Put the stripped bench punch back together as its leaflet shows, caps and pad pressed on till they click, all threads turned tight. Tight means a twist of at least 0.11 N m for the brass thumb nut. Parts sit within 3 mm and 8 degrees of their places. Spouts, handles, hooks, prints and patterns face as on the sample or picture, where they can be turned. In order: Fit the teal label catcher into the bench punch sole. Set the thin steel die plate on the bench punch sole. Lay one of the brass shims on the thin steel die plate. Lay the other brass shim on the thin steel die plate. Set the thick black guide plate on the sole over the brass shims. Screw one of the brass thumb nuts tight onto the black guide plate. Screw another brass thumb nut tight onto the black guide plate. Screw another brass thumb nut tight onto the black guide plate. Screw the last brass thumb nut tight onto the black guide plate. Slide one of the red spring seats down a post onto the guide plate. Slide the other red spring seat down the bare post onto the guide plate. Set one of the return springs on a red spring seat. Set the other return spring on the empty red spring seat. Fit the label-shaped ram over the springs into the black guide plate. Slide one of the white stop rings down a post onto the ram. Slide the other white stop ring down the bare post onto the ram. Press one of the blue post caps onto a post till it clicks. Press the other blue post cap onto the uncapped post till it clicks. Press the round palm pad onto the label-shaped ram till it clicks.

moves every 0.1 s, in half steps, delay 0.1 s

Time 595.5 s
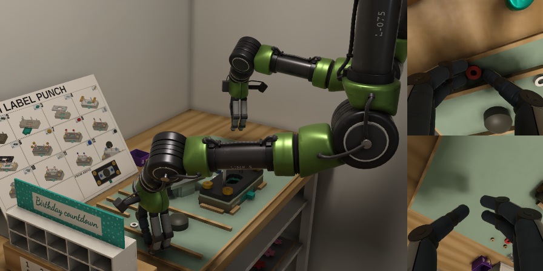C521 R528631597500600500516500401015t500483645i512515646m488516646e609574542 L476652473499600500445499583020t500519646i512482647m488481647e568575441

L503504498t500494500i500505500m500505500
Lt500494500i500505500m500505500
Lt500493499i500505500m500505500
Lt500492499i500505500m500505500
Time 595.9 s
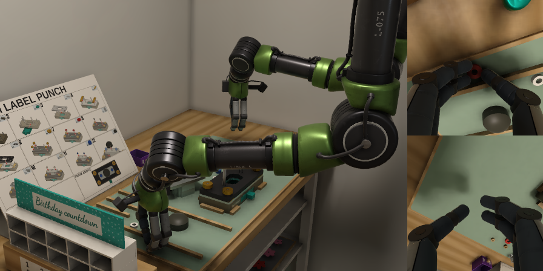C521 R527631597500600500516500401015t500483645i512515646m488516646e609574542 L476652473499600501445499583011t500517647i512488647m488488647e568575441

Lt500497499i500502500m500505500
Li500500499m500506500
Lt500495498i500502499m500502499
Lt500491497i500505499m500503498
Lt500490497i500505499m500504498
